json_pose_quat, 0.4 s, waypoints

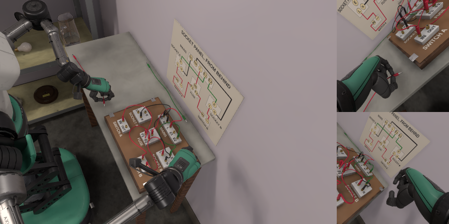R 566 -432 168, 29 13 -95, 86 40 32, 11, tips 17 29 106, 17 66 108, 6 43 74, -10 40 66, -21 39 60. L 451 24 30, 2 1 -100, -98 19 -2, 0, tips 18 -37 105, 19 -54 108, 7 -44 65, -10 -41 57, -22 -41 52. Base. Camera 312 -644 900, 35 46 -82, 87 -48 10
{"right": {"position": [0.566, -0.432, 0.168], "rotation": [0.086, 0.530, 0.833, 0.135], "gripper": 0.011, "thumb": [0.017, 0.029, 0.106], "index": [0.017, 0.066, 0.108], "middle": [0.006, 0.043, 0.074], "ring": [-0.010, 0.040, 0.066], "little": [-0.021, 0.039, 0.060]}, "left": {"position": [0.451, 0.024, 0.030], "rotation": [0.011, -0.638, 0.770, -0.005], "gripper": 0.000, "thumb": [0.018, -0.037, 0.105], "index": [0.019, -0.054, 0.108], "middle": [0.007, -0.044, 0.065], "ring": [-0.010, -0.041, 0.057], "little": [-0.022, -0.041, 0.052]}, "base": [0.000, 0.000, 0.000]}

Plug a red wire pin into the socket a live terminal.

{"right": {"position": [0.567, -0.432, 0.167], "gripper": 0.010, "index": [0.017, 0.062, 0.108], "middle": [0.006, 0.044, 0.075], "little": [-0.021, 0.039, 0.059]}, "left": {"position": [0.487, -0.008, 0.088], "rotation": [0.134, -0.599, 0.786, 0.073], "thumb": [0.019, -0.043, 0.103], "index": [0.020, -0.048, 0.105], "middle": [0.007, -0.045, 0.062], "ring": [-0.010, -0.042, 0.057], "little": [-0.021, -0.041, 0.051]}}
